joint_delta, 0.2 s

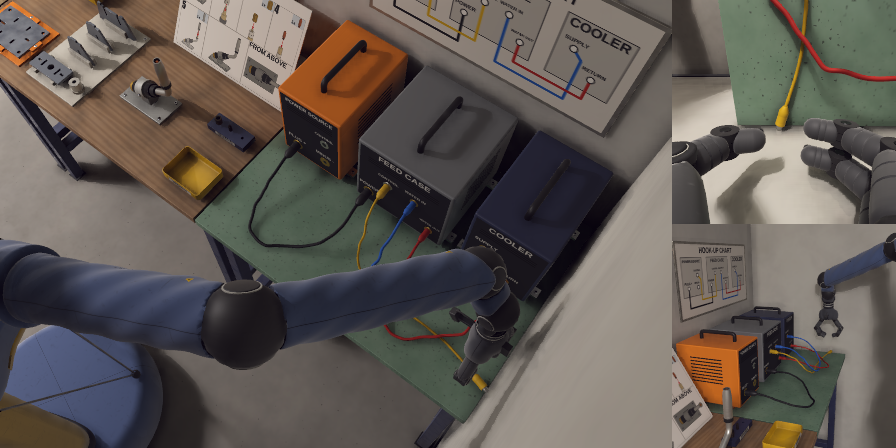R joints 8 113 -55 65 -57 33 89, 259 -1161 937, -6 -9 -99, 90 -43 -2, 36, tips 0 -30 158, 15 28 160, -15 28 160. Torso joints 639. Base. Camera -156 -974 2281, 43 13 -90, 28 -96 -1

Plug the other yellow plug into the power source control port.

R509476483485518487513501t500500500i500500500m500500500 B500500500
